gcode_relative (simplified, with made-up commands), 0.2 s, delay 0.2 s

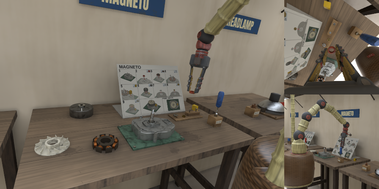R 591 154 181, -12 10 -99, -63 -78 0, 29. Base. Camera -292 526 405, 95 -10 -30, -8 -99 10

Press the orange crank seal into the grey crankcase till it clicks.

G91 G1 X-32.9 Y35.9 Z2.2 A-0.2 B0.3 C7.3 S25.2
